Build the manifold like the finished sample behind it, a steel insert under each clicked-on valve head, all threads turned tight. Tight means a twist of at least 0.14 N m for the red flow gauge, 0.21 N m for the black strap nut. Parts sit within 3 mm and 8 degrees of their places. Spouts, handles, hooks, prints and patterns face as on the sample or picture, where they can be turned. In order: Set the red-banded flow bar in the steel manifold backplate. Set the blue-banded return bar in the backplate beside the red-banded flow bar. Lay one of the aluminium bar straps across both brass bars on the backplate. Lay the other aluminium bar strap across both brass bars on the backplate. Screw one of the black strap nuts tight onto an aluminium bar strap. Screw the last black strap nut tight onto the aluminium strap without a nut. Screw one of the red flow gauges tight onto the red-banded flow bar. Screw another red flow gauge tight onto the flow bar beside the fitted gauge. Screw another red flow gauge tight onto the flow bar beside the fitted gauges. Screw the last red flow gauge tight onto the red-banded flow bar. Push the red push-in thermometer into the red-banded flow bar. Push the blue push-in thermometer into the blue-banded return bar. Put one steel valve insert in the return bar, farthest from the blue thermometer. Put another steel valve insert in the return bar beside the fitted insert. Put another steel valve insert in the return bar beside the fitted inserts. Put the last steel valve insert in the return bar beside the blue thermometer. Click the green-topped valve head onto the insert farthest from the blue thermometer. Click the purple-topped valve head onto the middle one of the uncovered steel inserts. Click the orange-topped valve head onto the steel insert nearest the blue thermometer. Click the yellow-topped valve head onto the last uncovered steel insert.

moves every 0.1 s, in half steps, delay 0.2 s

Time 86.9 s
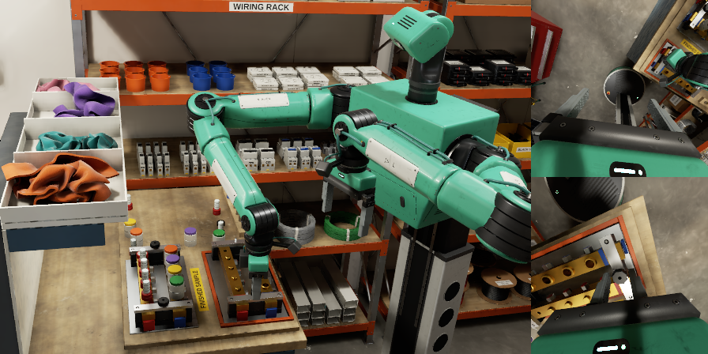C525 R507740577501600501523501403034e467645651 L551664542500600501444500583110e609621471

R502498500500436500500
R502498502
hold
R502498502500500500466
hold
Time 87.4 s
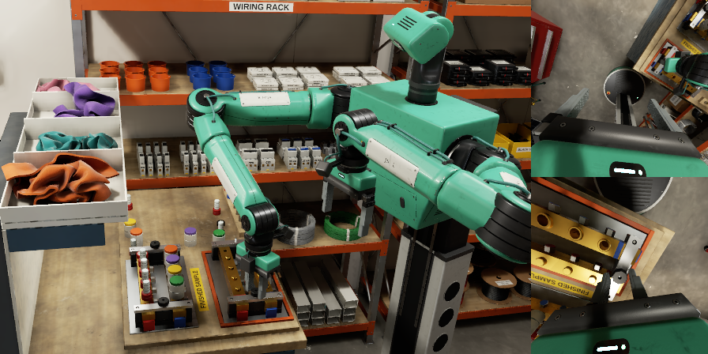C525 R506740577500600502572501431034e467643650 L551664542500600501444500583110e609621471

hold
hold
R500498502500508500500
R500498502500544500500
R500498502500582502500e500508502
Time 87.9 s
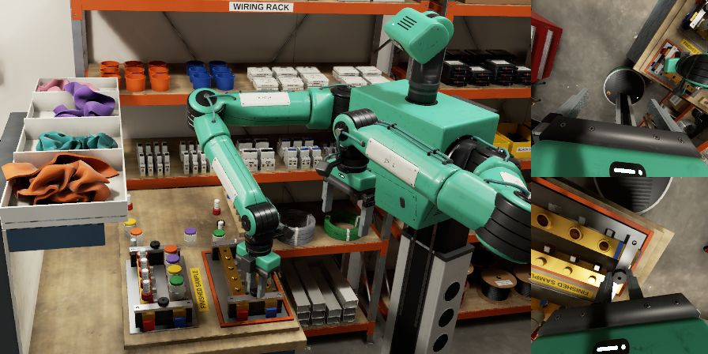C525 R507740577501600502572501430025e468643650 L551664542500600501444500583110e609621471

R500498502500602502500
R499498504500606502500
R499498504502606502500
R499498504502606502500e499512504
R499498504502606502500
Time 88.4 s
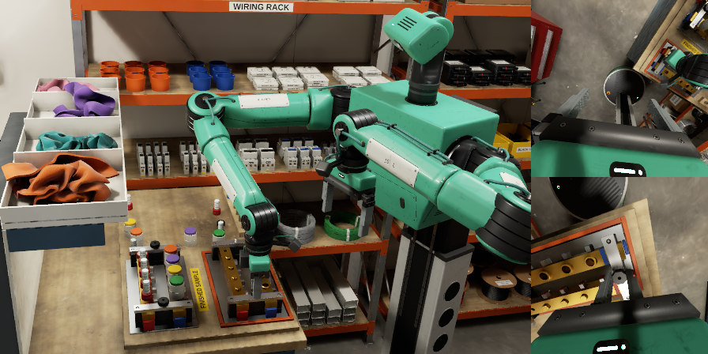C525 R507740577501600501491501400025e467647652 L551664542500600501444500583110e609621471

R499500504502606502500
R499500504502606502500e502516500
R499500504502608502500
R499500504504608503500
R499500504504606501500e502520500
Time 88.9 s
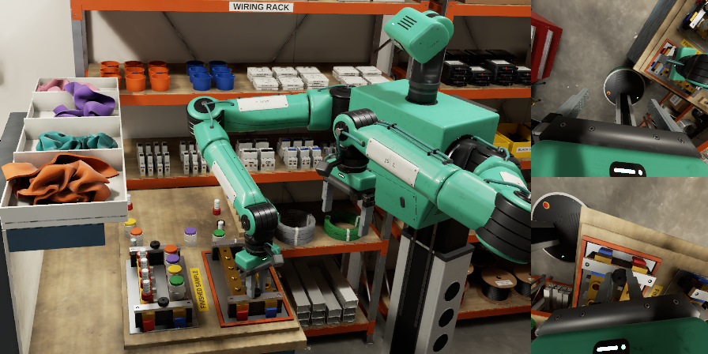C525 R507740577501600501412501452025e467651654 L551664542500600500444499583110e609621471

R499500504502604500500
R499500504502606502500
R499500504502606502500e502518502
R501500504502608500500
R501500504502606502500
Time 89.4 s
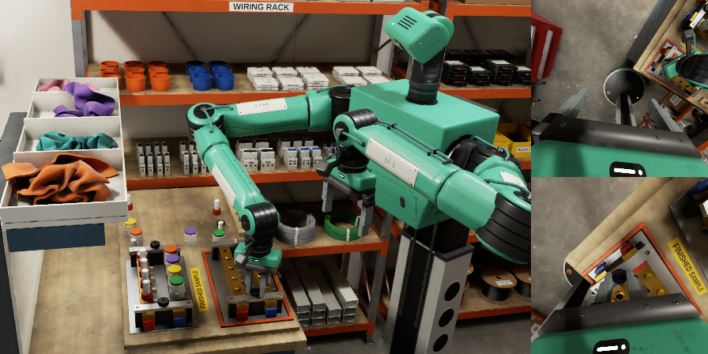C525 R507740577501600501407500538025e467655655 L551664542500600501444499583110e609621471

R501500504502606502500e501516504
R501500504502606500500
R501500504502606500500
R502500502502606500500
R502500502502606500500e504518501
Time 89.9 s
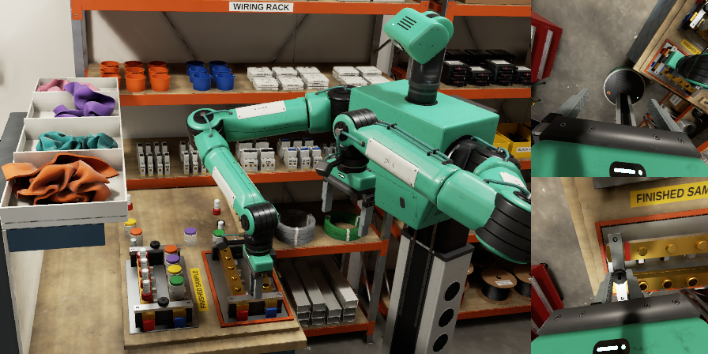C525 R506740577501600501490499599025e468661658 L551664542500600501444500583110e609621471

R502500502504606501500
R502500502504600501500
R502498502502562500500
R502498502502522500500
R502498502502504500500
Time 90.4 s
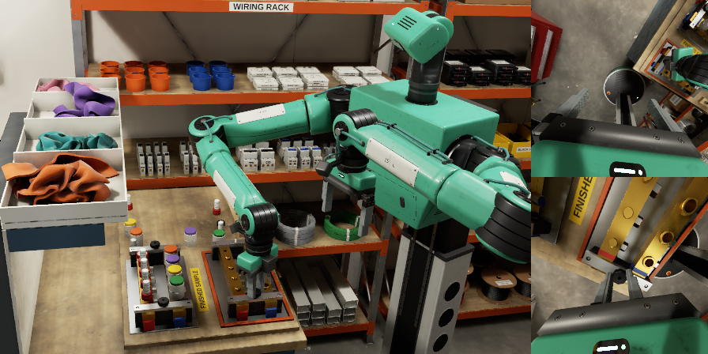C525 R506740577500600501568499573025e469666659 L551664542500600500444500583110e609621471

hold
hold
R502498502502500500510
R502498502502500500509
hold
hold
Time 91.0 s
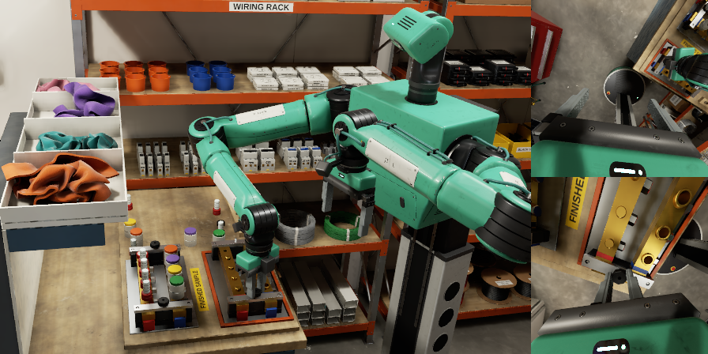C525 R507740577500600501570499572029e469667659 L551664542500600500444500583110e609621471

R500500502500492500500
R500500502500456500500
R502498502500418500500e495478491
R502498500500398498500
R502498500498394498500
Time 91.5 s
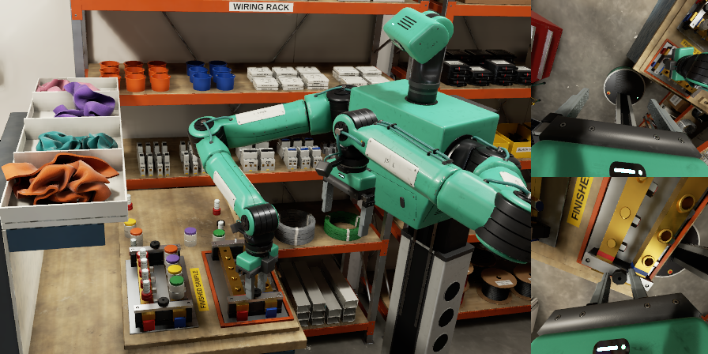C525 R506740577500600502560498580034e469666659 L551664542500600500444500583110e609621471

R502498502498394498500
R502498502498394500500e497476491
R502498502500392500500
R502498502500394500500
R502498502500394500500
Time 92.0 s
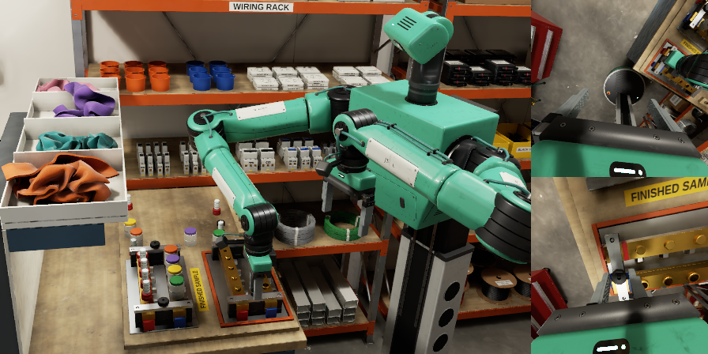C525 R506740577501600502468499595034e468660657 L551664542500600500444500583110e609621471

R502498502498394498500e497476493
R502498502498394498500
R502498502500396500500
R502498502500396500500
R502498502500392498500
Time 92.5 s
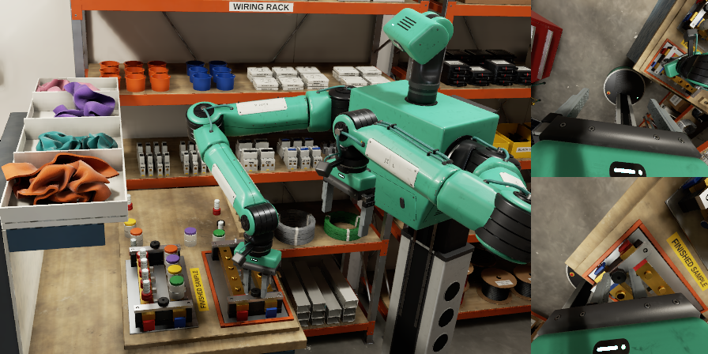C525 R506740577501600501403500525034e467654655 L551664542500600501444500583110e609622471

R502498502500394498500e499480492
R500498500498394500500
R500498500498394500500
R502498502500394498500
R502498502500394498500e502484488
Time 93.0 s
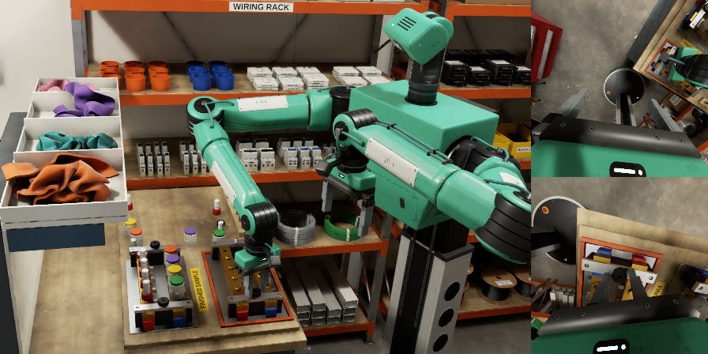C525 R506740577500600501432501427034e467649653 L551664542500600500444500583110e609621471

R502498502500394500500
R502498502500396500500
R502498502500394498500
R502498502500394498500e501484490
R502498502498400498500
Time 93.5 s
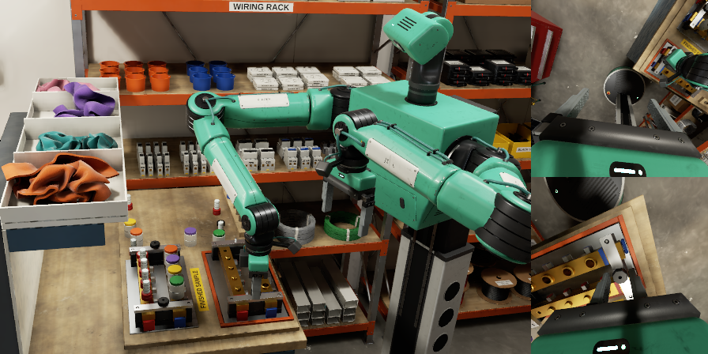C525 R506740577500600502522502403034e467645651 L551664542500600501444500583110e609622471

R502498500498438500500
R502498502500478500500
R502498502
R500498502500500500466
hold
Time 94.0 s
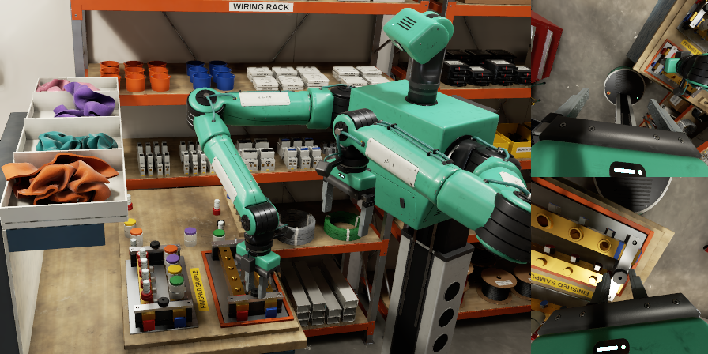C525 R507740577501600502572501431034e467642650 L551664542500600500444500583110e609621471

hold
hold
R500498502500508502500
R500498502500544502500
R500498502502584502500
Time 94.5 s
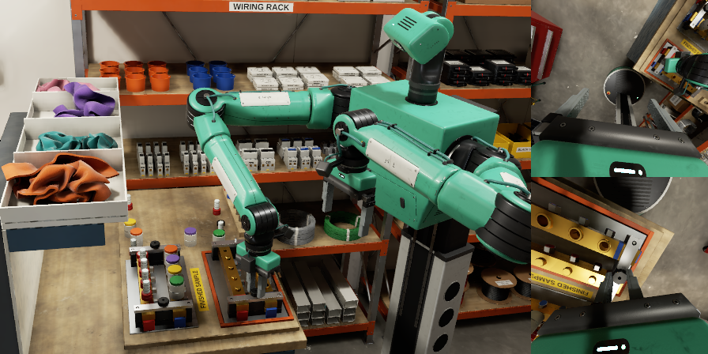C525 R507740577501600501571500429025e467643650 L551664542500600501444500583110e609621471

R499500504502604502500e500510502
R499500504502606502500
R499500504502606502500
R499500504502606502500
R499500504502606502500e499514504
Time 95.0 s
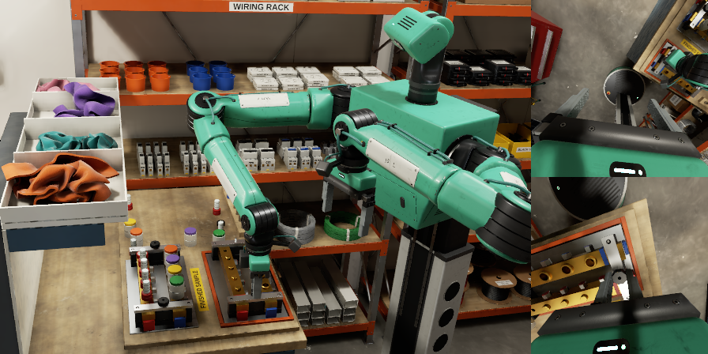C525 R507740577501600501490501400025e467646652 L551664542500600501444499583110e609621471

R499500504504604503500
R499500504504604503500
R499500506502608500500e502516502
R499500506502608500500
R499500506502606500500
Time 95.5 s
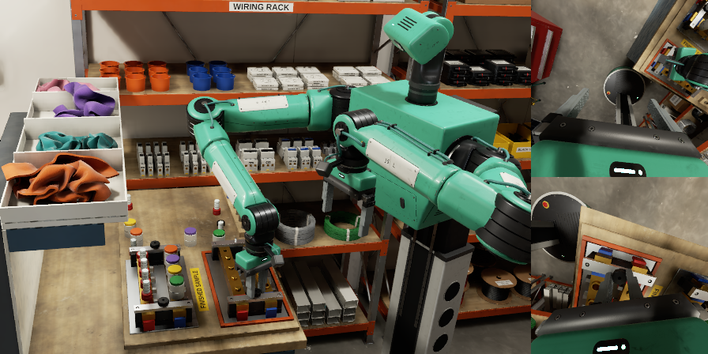C525 R507740577501600501417501444025e467650653 L551664542500600501444499583110e609621471

R499500506502604500500
R501500506502604500500e502516502
R501500506502606500500
R501500506502608500500
R501500504502606500500
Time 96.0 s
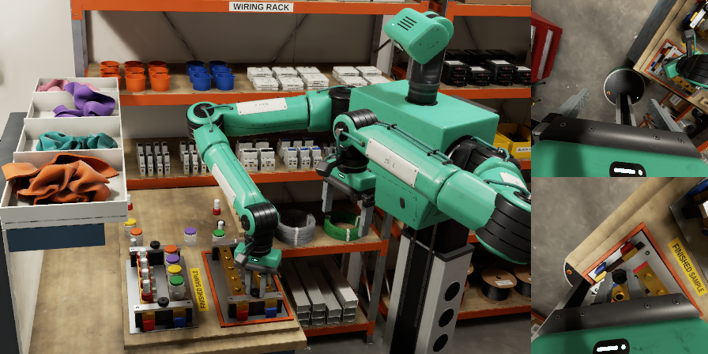C525 R506740577501600501407500538025e467654655 L551664542500600501444500583110e609621471

R501500504502606500500e504520501
R501500504502606500500
R501500504502606500500
R501500504502606500500e504520503
R501500504502608500500
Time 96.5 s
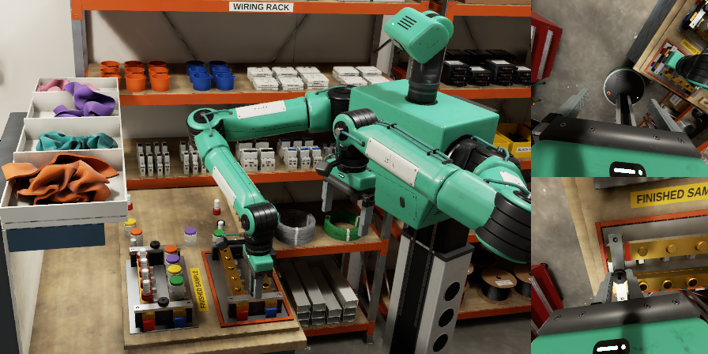C525 R506740577500600501489500599025e468661658 L551664542500600500444500583110e609621471

R502500502502606500500
R502500502502598500500
R502500502502562498500e502510498
R502500502502524498500
hold
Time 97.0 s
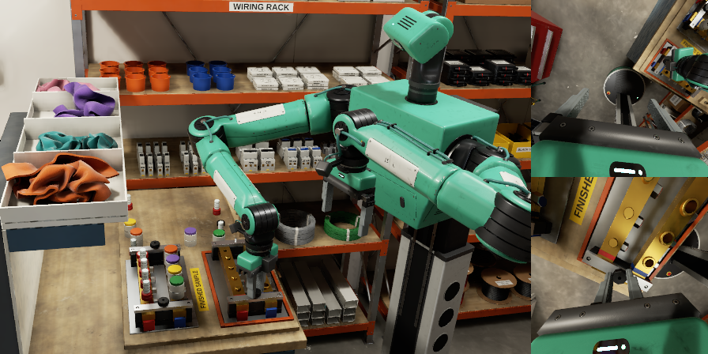C525 R506740577500600501566499575025e469666659 L551664542500600500444500583110e609621471

hold
R502500502502500500510
R502500502502500500509
hold
hold
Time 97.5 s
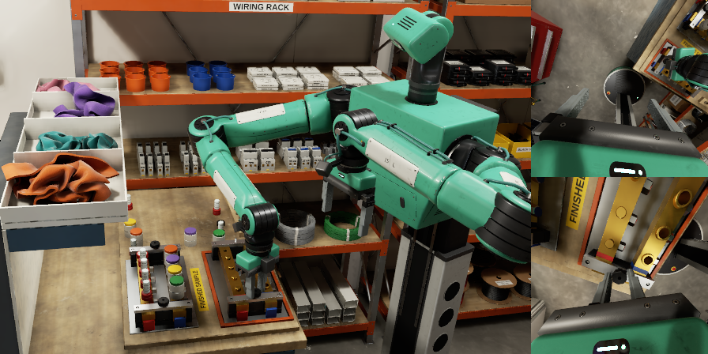C525 R506740577500600501570499572035e469666659 L551664542500600500444500583110e609621471

R502496502500492498500
R502496502500456498500
R502498502500418500500
R502500500500398500500
R502498500498394500500e495474493
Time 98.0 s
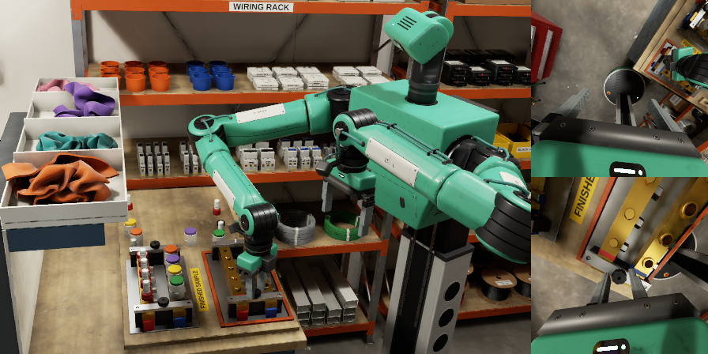C525 R507740577501600502544498590034e468664658 L551664542500600500444500583110e609621471

R502498502498394498500
R502498502500394500500
R502498502500394500500
R502498502500394500500e497478491
R500498502500396498500
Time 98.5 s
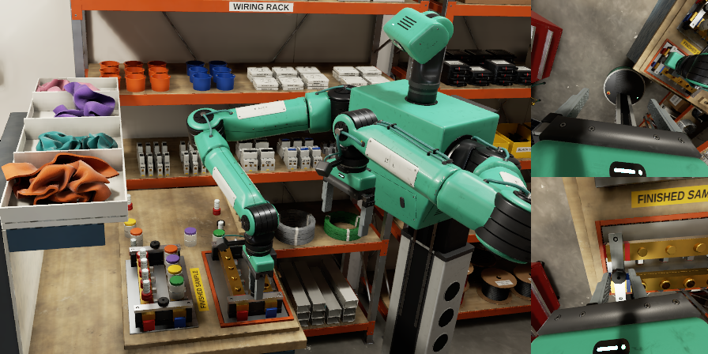C525 R507740577500600502458498591034e468659657 L551664542500600500444500583110e609621471

R502498502500394498500
R502498502498394498500e499480492
R502498502498394498500
R500498500498394500500
R500500502500396500500
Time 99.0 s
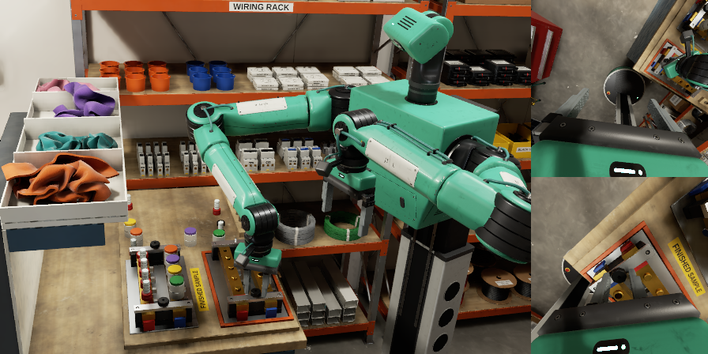C525 R507740577501600502400501506034e467653654 L551664542500600500444500583110e609621471

R502500502500394498500
R502498500500394498500e500480490
R502498502498396500500
R502498502498396500500
R502498502500394498500
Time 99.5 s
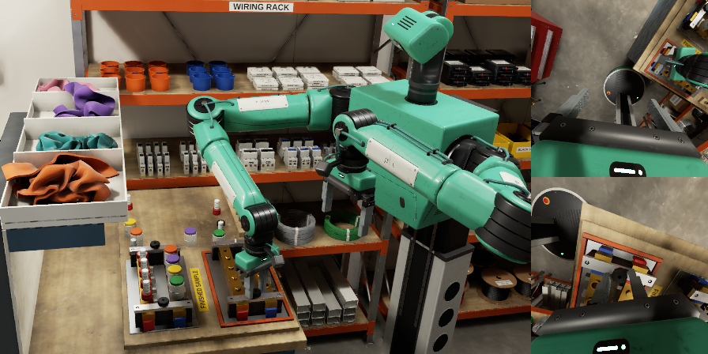C525 R506740577500600502439502421034e467648652 L551664542500600501444500583110e609621471

R502498502500394498500e502480486
R502498502500394500500
R500498502500394500500
R502498500500394498500
R502498502498402498500
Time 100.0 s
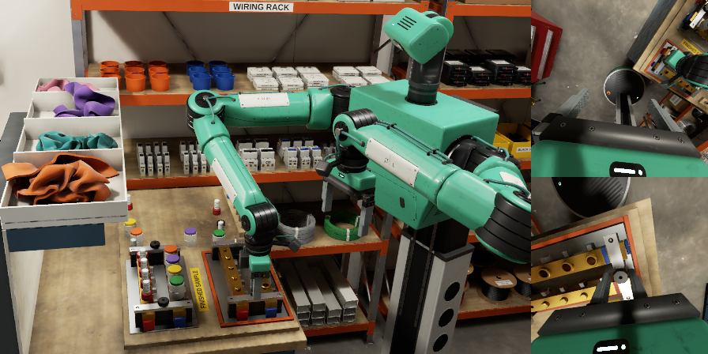C525 R506740577500600502532502405034e467644650 L551664542500600500444500583110e609621471

R502498502498438500500
R500498502500476500500
hold
R502498502500500500466
hold
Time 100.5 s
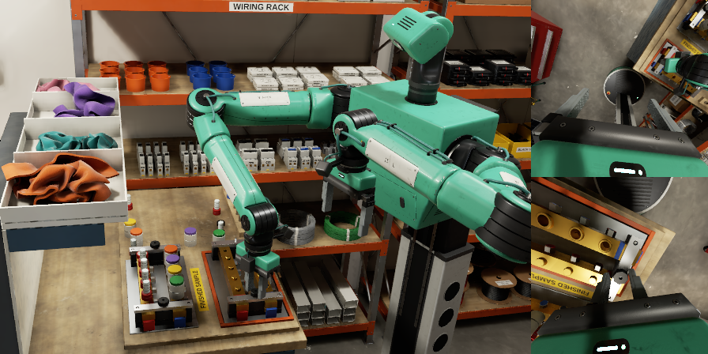C525 R506740577501600502572501431034e467643650 L551664542500600500444500583110e609621471

hold
R499500504
R499500504502508500500
R499500504502546502500e501502496
R499500504502584502500
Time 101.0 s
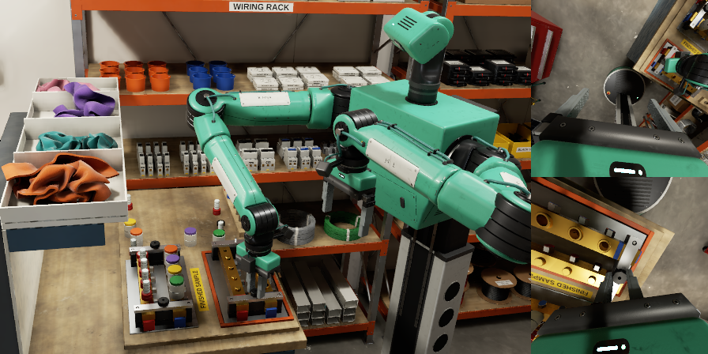C525 R507740577501600501571500430025e467643650 L551664542500600501444500583110e609621471

R499500504502604502500
R499500504502608502500
R499500504502606502500e499514504
R499500506502606502500
R499500506504608503500
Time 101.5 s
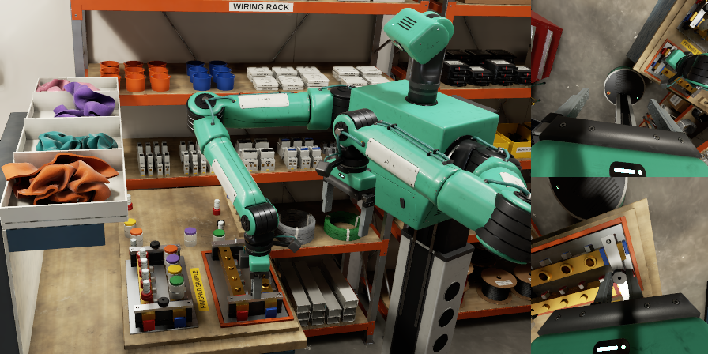C525 R507740577501600501491501400025e467646652 L551664542500600501444500583110e609621471

R499500506504608503500e500512502
R499500506502608500500
R499500506502606500500
R499500506502606500500
R499500506502608500500e502516502
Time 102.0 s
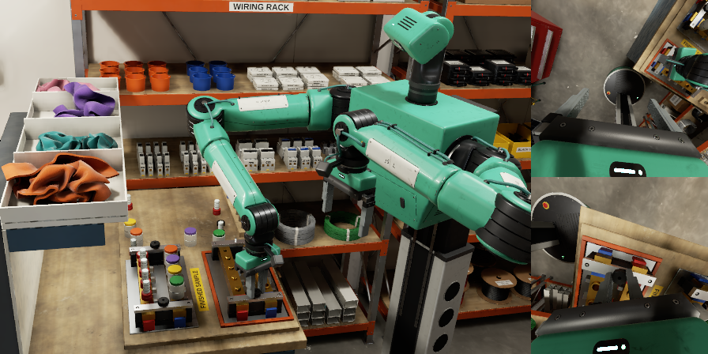C525 R507740577501600501417501444025e467649653 L551664542500600501444499583110e609621471

R499500506504608501500
R501500506504608501500
R501500506502608500500
R501500506502608500500e501516504
R501500506502606500500
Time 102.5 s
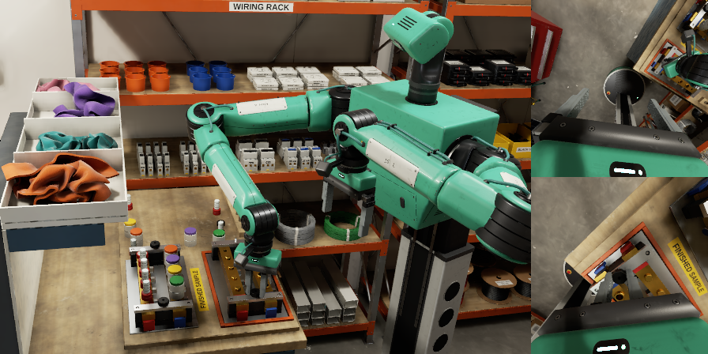C525 R506740577501600501407500538025e467654655 L551664542500600501444499583110e609621471

R501500506502606500500
R501500504502606500500
R501500504502608500500
R501500504502608500500e504520503
R501500504504606501500
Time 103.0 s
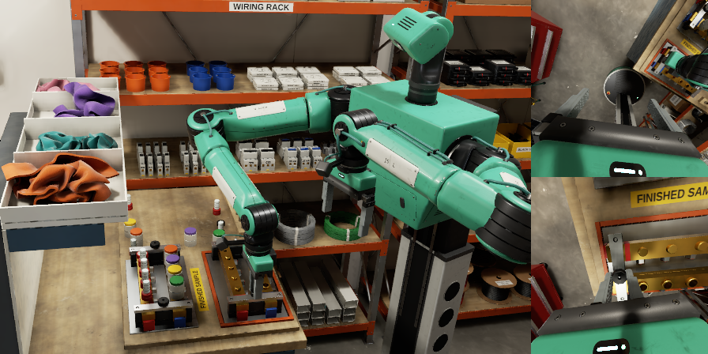C525 R506740577501600501490500599025e468661658 L551664542500600501444500583110e609621471

R501500504504606501500
R501500504502600500500
R501500504502562500500e502510500
hold
hold
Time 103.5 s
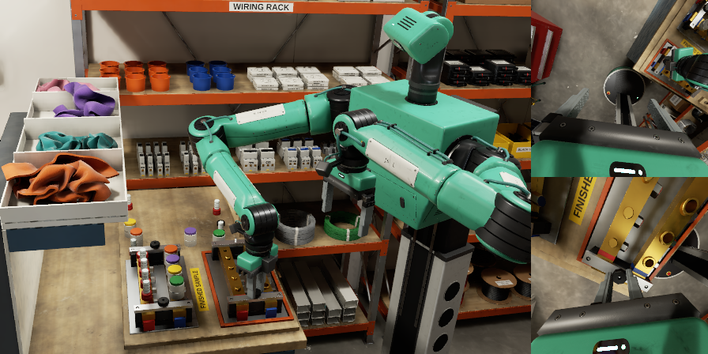C525 R506740577500600501566499575025e469666659 L551664542500600501444500583110e609621471

hold
R501500504502500500510
R501500504502500500509
hold
R502498500
R502498500500476500500
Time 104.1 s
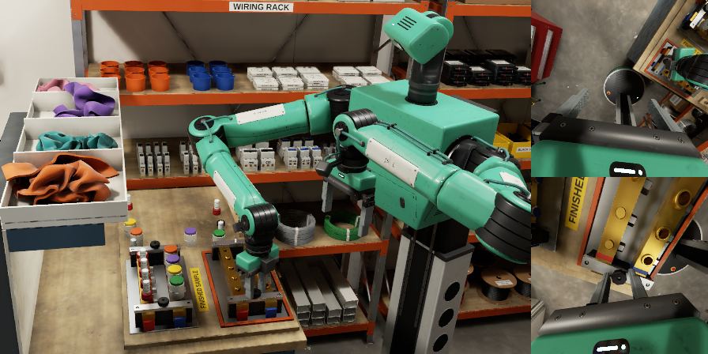C525 R506740577500600502570499572034e469666659 L551664542500600500444500583110e609621471

R502498500500434500500
R502498500500406498500
R500498502500396498500e495474491
R500498502498394500500
R502498500498392500500
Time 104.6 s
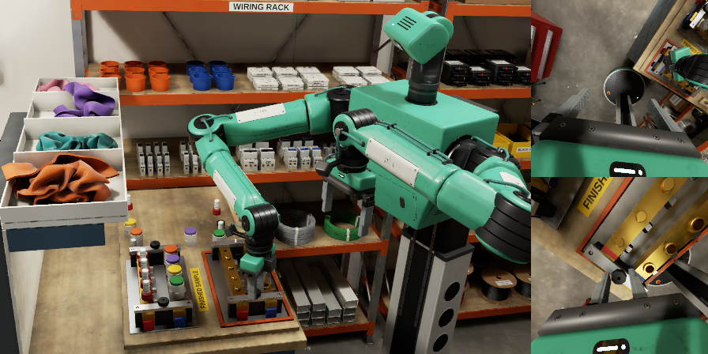C525 R507740577501600502526498596034e468662658 L551664542500600500444500583110e609621471

R502498502500394498500
R502498502500396498500e498476490
R502498502498396500500
R502498500498392500500
R502498502500392500500
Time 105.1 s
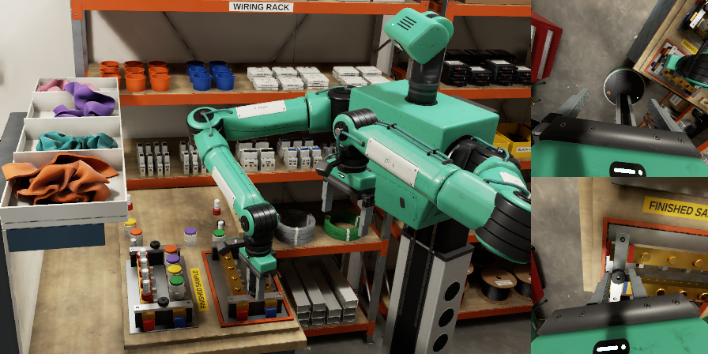C525 R506740577501600502435499576034e467656656 L551664542500600500444500583110e609621471

R502498502500396498500
R502498502500396498500e500480490
R500498502498394500500
R502498502498392500500
R502498502500394498500
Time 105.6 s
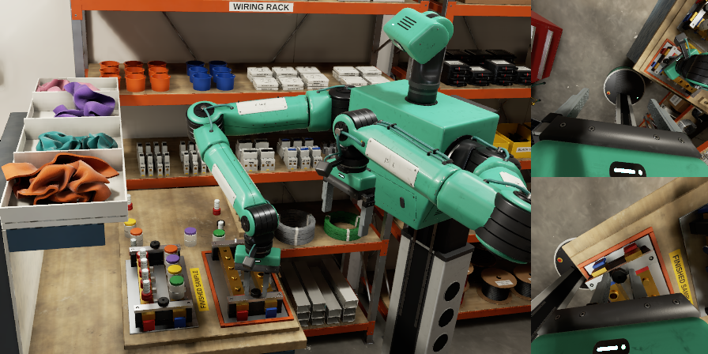C525 R506740577501600502400501497034e467653654 L551664542500600500444500583110e609621471

R502498502500394498500e500478490
R502500500500394500500
R502498500500394500500
R502498502500394498500
R500498502498394498500
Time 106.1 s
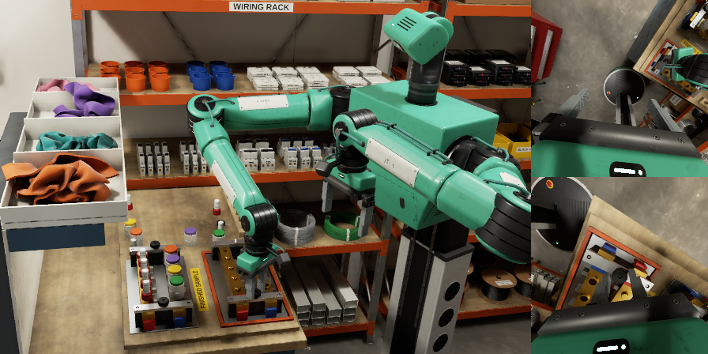C525 R506740577500600502456502410034e467647651 L551664542500600501444500583110e609622471

R500498502498394498500e501486494
R502498502500396500500
R502498500500394500500
R502500502500416500500
R500498502500458500500
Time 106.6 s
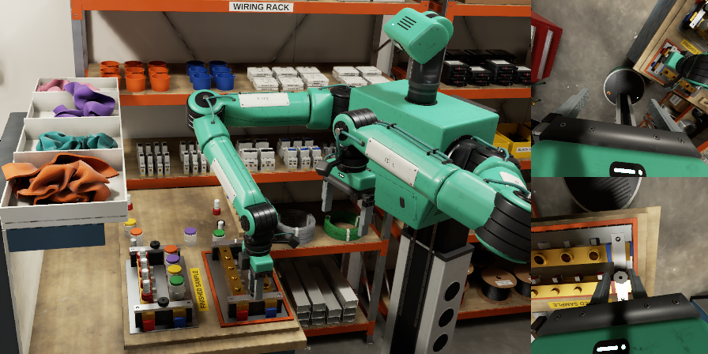C525 R506740577501600502541501409034e467644650 L551664542500600500444500583110e609621471

R502498502
hold
R502498502500500500466
hold
hold
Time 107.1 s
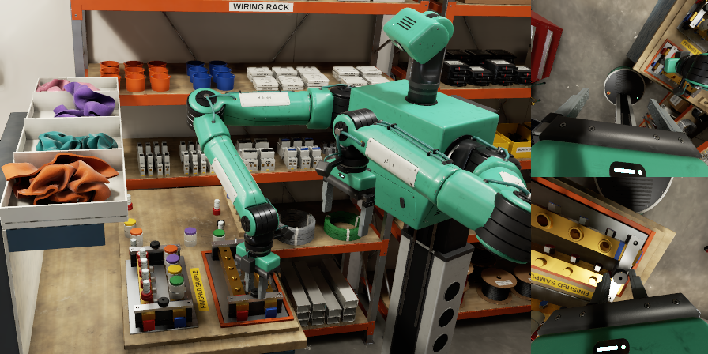C525 R506740577500600502572501431033e468643649 L551664542500600500444500583110e609621471

hold
R499498504500524500500e500498498
R499498504500566500500
R499498504500596502500
R499498504502606502500
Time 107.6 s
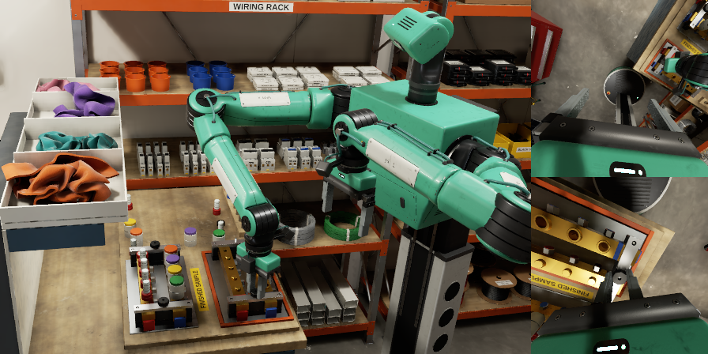C525 R507740577501600502563501423025e467643650 L551664542500600501444499583110e609621471

R499498504502606502500e500512502
R499498504502606502500
R499498504502608502500
R499498506502608502500
R499498506502608502500e499512506
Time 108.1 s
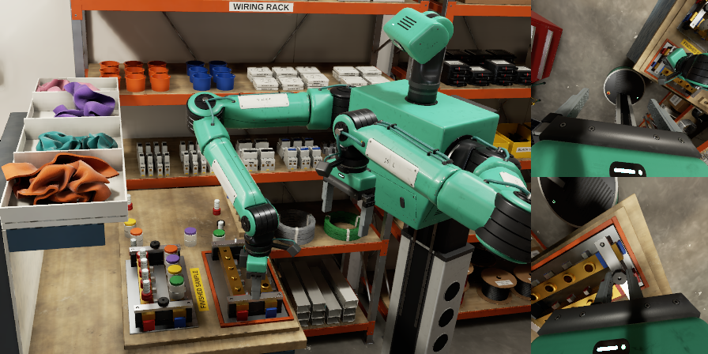C525 R507740577501600501473501404025e467647652 L551664542500600501444500583110e609621471

R499498506504606503500
R499498506504606503500
R499498506502608500500
R499498506502608500500e501516504
R501498506502608500500
